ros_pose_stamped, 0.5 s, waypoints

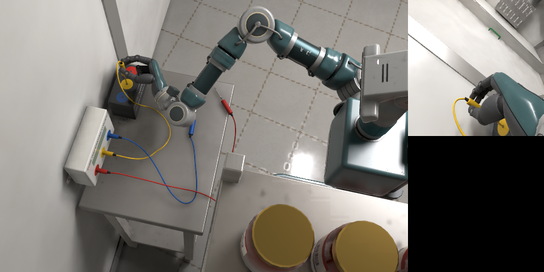R 733 -95 186, 100 0 3, 0 -100 7, 9, tips 15 33 124, 23 58 125, 6 57 125, -10 43 56, -22 41 51. Base. Camera 392 529 1211, 6 -41 -91, -98 -22 3
pose: {position: {x: 0.7333, y: -0.0945, z: 0.1861}, orientation: {x: 0.694, y: 0.025, z: 0.719, w: 0.024}}
gripper: {position: 0.0093}
thumb: {thumb_x: 0.0146, thumb_y: 0.0329, thumb_z: 0.1239}
index: {index_x: 0.0230, index_y: 0.0580, index_z: 0.1253}
middle: {middle_x: 0.0059, middle_y: 0.0565, middle_z: 0.1250}
ring: {ring_x: -0.0100, ring_y: 0.0431, ring_z: 0.0558}
little: {little_x: -0.0219, little_y: 0.0414, little_z: 0.0510}
base: {forward: 0.0000, left: 0.0000, turn_left: 0.000}

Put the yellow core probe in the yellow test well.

pose: {position: {x: 0.7313, y: -0.0942, z: 0.1833}, orientation: {x: 0.695, y: 0.025, z: 0.719, w: 0.025}}
gripper: {position: 0.0000}
thumb: {thumb_x: 0.0163, thumb_y: 0.0531, thumb_z: 0.1168}
index: {index_x: 0.0215, index_y: 0.0486, index_z: 0.1220}
middle: {middle_x: 0.0054, middle_y: 0.0470, middle_z: 0.1201}
ring: {ring_x: -0.0101, ring_y: 0.0433, ring_z: 0.0556}
little: {little_x: -0.0215, little_y: 0.0415, little_z: 0.0509}
base: {forward: 0.0002, left: -0.0001, turn_left: 0.000}
